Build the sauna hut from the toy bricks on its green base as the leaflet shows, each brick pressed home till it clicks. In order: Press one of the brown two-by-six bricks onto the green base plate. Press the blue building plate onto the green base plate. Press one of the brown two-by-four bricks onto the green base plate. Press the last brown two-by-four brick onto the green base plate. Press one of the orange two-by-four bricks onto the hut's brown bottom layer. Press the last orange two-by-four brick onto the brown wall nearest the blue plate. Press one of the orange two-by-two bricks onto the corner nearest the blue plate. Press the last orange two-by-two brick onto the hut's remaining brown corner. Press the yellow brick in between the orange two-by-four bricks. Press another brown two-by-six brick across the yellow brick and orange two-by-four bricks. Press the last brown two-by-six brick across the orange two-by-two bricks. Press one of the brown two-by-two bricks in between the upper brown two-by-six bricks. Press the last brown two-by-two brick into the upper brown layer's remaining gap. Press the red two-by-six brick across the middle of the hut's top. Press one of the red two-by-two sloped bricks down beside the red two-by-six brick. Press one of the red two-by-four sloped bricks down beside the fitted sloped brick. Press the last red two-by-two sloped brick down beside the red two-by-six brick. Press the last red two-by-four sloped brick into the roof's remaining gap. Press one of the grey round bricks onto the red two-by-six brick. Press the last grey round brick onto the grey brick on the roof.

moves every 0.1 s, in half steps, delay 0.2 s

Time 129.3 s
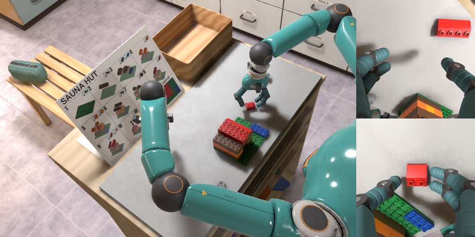C553 R532761460488599498598512513038t500472645i512527646m488527646e605705494 L457746416500600500508500600075t500547646i512454646m488455646e470693343

Rt500504500i500495500m500495500
R500502500t500504500i500495500m500495500
Rt500499500i500495500m500495500
Rt500505499i500496499m500496499
R499498499t500515495i500490496m500490496
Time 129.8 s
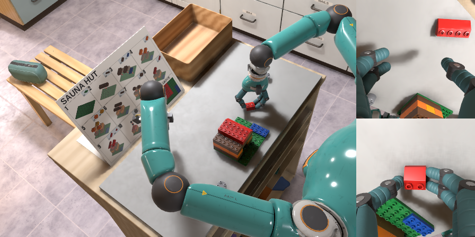C553 R532763460488599498598512513029t500475645i512521647m488521647e605705494 L457746416500600500508500600075t500547646i512454646m488455646e470693343

R499490499500504500500t500525490i500484493m500484493
R497478497499510499500t500525489i500482493m500482493
R493468490497528497500i500481493m500481493
R485466483496550496500t500524490
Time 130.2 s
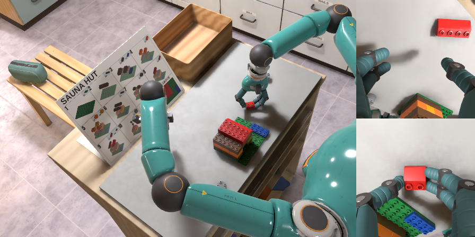C553 R532760460488599498599512509026t500477644i512520646m488520646e605704494 L457746416500600500508500600075t500547646i512454646m488455646e470693343

R481466476494566494500e467474488
R478470474494574494500
R478470471494576494500
R479472472494576494500
